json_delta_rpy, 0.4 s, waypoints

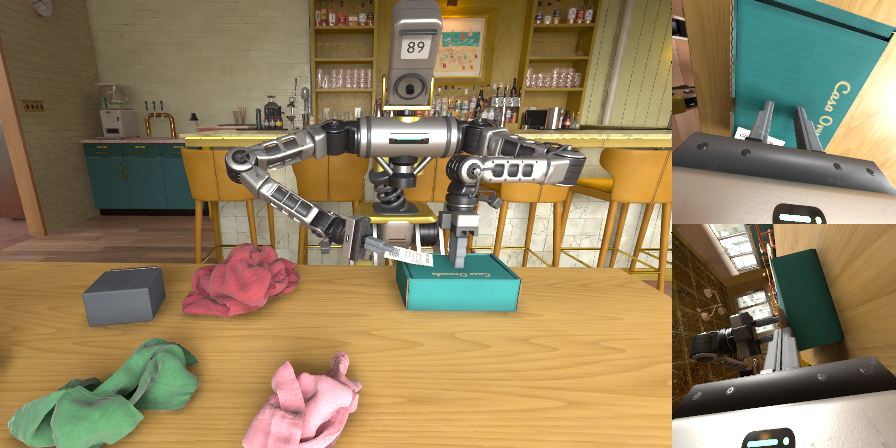R 373 -87 89, 59 79 -14, -8 -12 -99, 0. L 424 64 85, 2 0 -100, 100 -1 2, 30. Base. Camera 1204 -210 402, -96 0 -28, 0 100 0

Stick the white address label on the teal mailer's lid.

{"right": {"position": {"x": 3.3, "y": 10.3, "z": 22.4}, "rotation": {"roll": -3.2, "pitch": 0.5, "yaw": -0.1}}, "left": {"position": {"x": 0.1, "y": 0.0, "z": -7.9}, "rotation": {"roll": 0.0, "pitch": 0.8, "yaw": 0.0}, "grip": 0.28}}
